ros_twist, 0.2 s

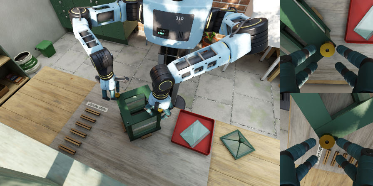R 498 -177 221, 0 0 -100, 97 24 0, 34, tips 18 -25 131, 19 25 131, -19 26 131, -19 -25 131. L 520 59 223, 0 0 -100, 2 100 0, 34, tips 19 25 131, 19 -25 131, -19 -25 131, -19 25 131. Camera 846 125 810, -54 -25 -80, -35 93 -5

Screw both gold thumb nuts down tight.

right_twist: {linear: {x: 0.007, y: 0.001, z: 0.003}, angular: {x: 0.00, y: 0.01, z: 0.21}}
right_gripper: {position: 0.034}
right_thumb: {thumb_x: 0.000, thumb_y: 0.000, thumb_z: 0.000}
right_index: {index_x: 0.000, index_y: 0.000, index_z: 0.000}
right_middle: {middle_x: 0.000, middle_y: 0.000, middle_z: 0.000}
right_ring: {ring_x: 0.000, ring_y: 0.000, ring_z: 0.000}
left_twist: {linear: {x: 0.000, y: 0.006, z: 0.000}, angular: {x: 0.00, y: 0.01, z: 0.24}}
left_gripper: {position: 0.034}
left_thumb: {thumb_x: 0.000, thumb_y: 0.000, thumb_z: 0.000}
left_index: {index_x: 0.000, index_y: 0.000, index_z: 0.000}
left_middle: {middle_x: 0.000, middle_y: 0.000, middle_z: 0.000}
left_ring: {ring_x: 0.000, ring_y: 0.000, ring_z: 0.000}
